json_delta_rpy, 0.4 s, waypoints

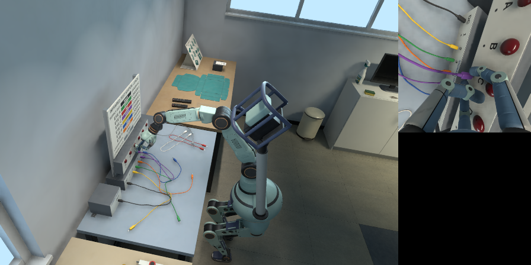R 641 61 162, 44 30 -85, 90 -20 39, 28, tips 0 27 108, 17 9 146, -17 10 146. Base. Camera 212 1174 1236, 6 -79 -61, -98 -16 10

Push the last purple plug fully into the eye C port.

{"arm": {"position": {"x": -15.8, "y": -2.5, "z": 6.0}, "rotation": {"roll": -0.2, "pitch": -0.5, "yaw": 1.5}, "grip": 0.19, "thumb": {"thumb_x": 0.0, "thumb_y": -0.1, "thumb_z": 0.3}, "index": {"index_x": -0.1, "index_y": -0.1, "index_z": -0.3}, "middle": {"middle_x": 0.2, "middle_y": 0.0, "middle_z": 0.0}}, "base": {"forward": 0.3, "left": 0.1, "turn_left": 0.0}}
